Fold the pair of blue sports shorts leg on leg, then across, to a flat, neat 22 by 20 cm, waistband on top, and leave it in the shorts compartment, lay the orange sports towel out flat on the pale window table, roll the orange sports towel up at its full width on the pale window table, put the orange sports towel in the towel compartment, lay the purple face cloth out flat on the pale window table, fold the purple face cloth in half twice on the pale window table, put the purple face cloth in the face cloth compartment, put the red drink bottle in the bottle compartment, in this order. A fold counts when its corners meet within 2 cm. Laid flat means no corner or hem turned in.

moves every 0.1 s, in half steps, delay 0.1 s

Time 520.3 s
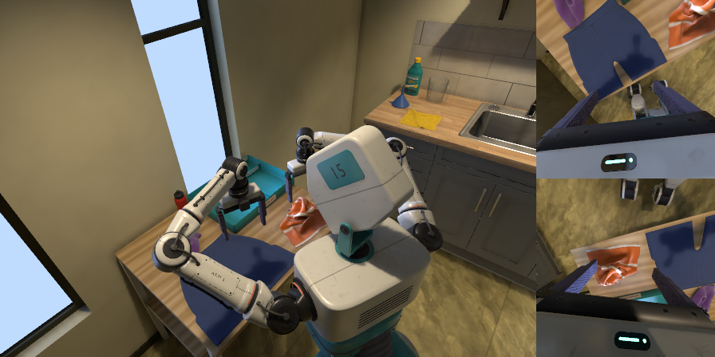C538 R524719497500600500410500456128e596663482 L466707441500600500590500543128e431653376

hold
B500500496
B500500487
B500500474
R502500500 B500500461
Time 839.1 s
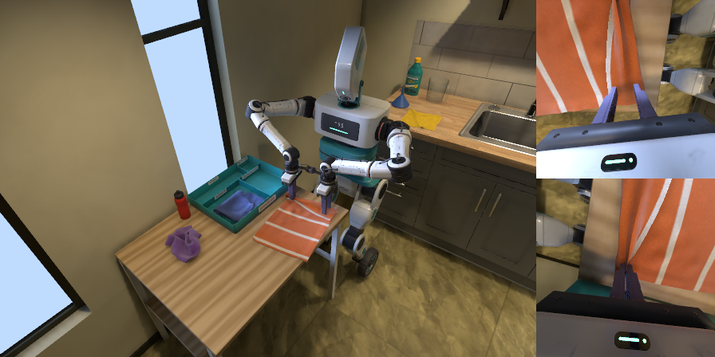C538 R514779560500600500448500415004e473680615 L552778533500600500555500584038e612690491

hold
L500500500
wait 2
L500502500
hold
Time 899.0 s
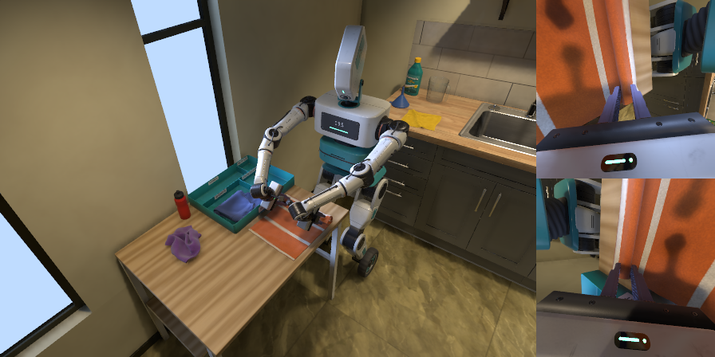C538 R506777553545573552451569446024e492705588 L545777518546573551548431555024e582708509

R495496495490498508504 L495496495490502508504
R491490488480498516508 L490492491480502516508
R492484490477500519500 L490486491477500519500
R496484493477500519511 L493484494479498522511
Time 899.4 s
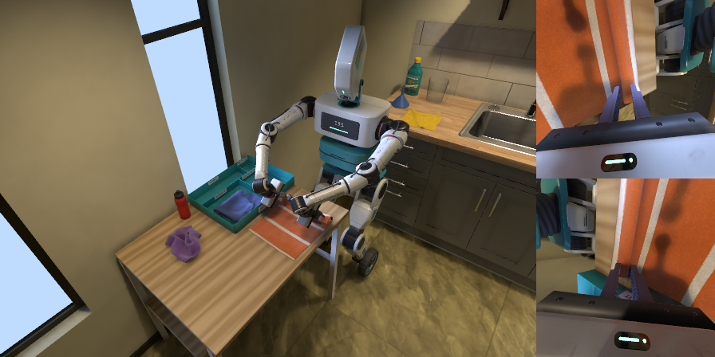C538 R505776552538581545447559439024e488699591 L544776517540581543554441560027e587704505

R495480495477500519500 L495480495479500522500e551452465
R497476495478502517504 L497476497479500520504e543450475
R499478498478500517500 L498478500479500518500
R498484500477500519500 L499484498479500520500
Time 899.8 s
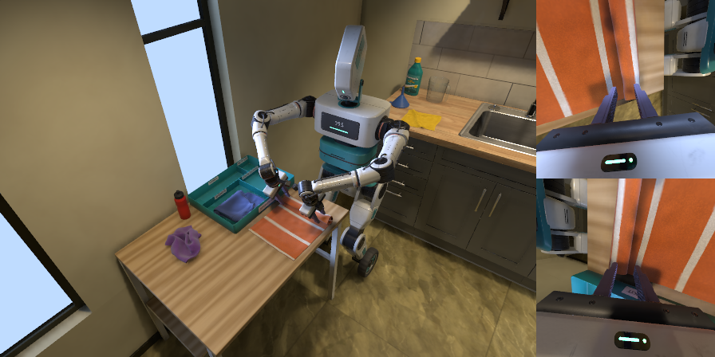C538 R504772551527591531440541432039e480688601 L543772516528591530561459568039e597693497

R501492502479500520500 L500492500479500520500
R503496503479500518500 L503496503479500520500
R506500508479500518500 L508498508479500520500
R509500512479500520500e495462532 L511500513479500518500
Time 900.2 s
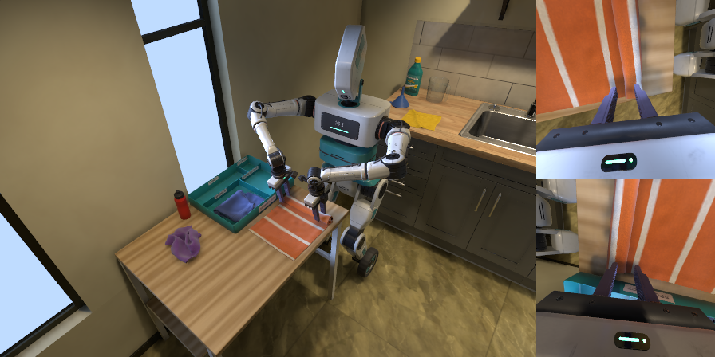C538 R504770551511599513435517426039e476679609 L544770516511599512566484574039e606687493

R515498516477500519500 L514500518479500518500e530474495
R518498521477500519500 L516500518479500520500e528472496
R519500523479500518500 L520500521479500520500
R519500523482500516500 L521500523482500516500
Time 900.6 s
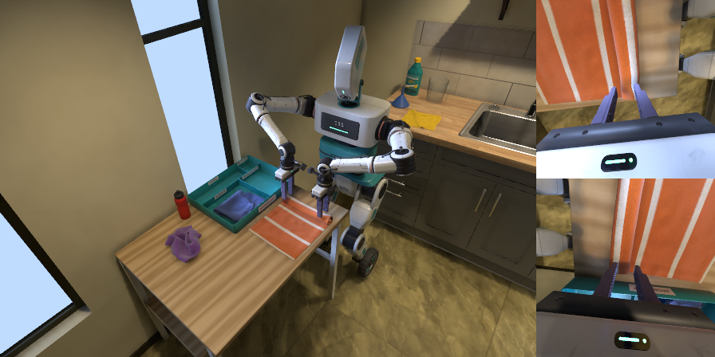C538 R508770555495600495434493425039e475671616 L547770520496600495566506575039e613681492

R513500513488500509500 L513500515490500510500
hold
L500500500
hold
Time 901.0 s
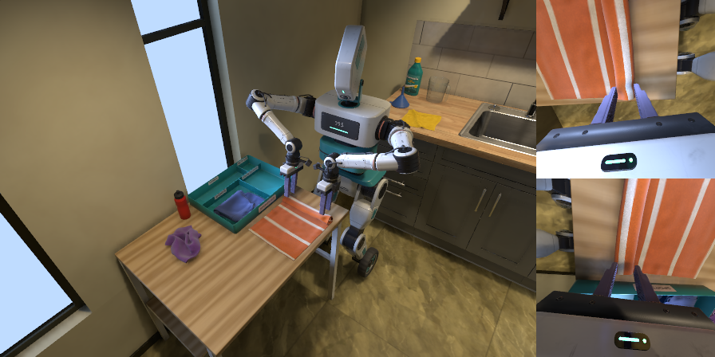C538 R510770557489599488435484426039e476668617 L549770523490599488566516574039e616679492

R501502502 L500502502500500500500
R508512510500500502500 L504512507498500501500
R513524515497502503500 L508522510495500503500
R512530511497502503500 L506526508497500503500
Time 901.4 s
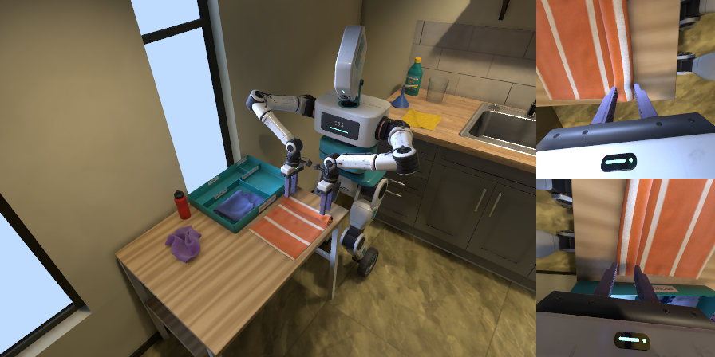C538 R511771558489599488435483426039e476668617 L550771523489599487565517574039e615680492

R505532505497500503500 L503530505
R501534502 L502534500500500502500
R500532502 L500534500
R500520500 L500522500
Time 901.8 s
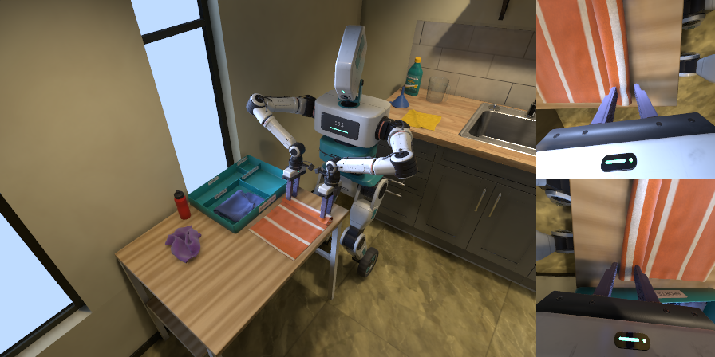C538 R512779560487598486435480427039e476672614 L550779524487598486565519573039e614684491

hold
hold
hold
R500502500500500498500 L500502500
R498504500 L500504500
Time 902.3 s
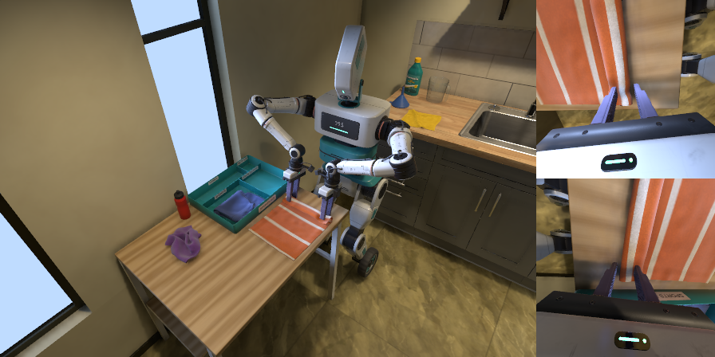C538 R512780560487598486435480427039e476673613 L550780524487598485565520573039e614685491

hold
R500502500 L500504500
hold
R499502498500500500494 L500504500500500500494
L499502498498500500500
